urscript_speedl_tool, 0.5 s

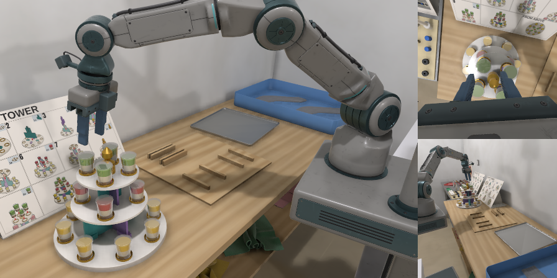R -244 352 737, -15 99 7, 35 -1 94, 48. Camera 630, 3 43 90, 100 -6 0

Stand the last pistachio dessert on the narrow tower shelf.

speedl(in_tool([-0.157, 0.103, -0.120, 0.00, -0.08, 0.00]), a=5)
rq_move(0)
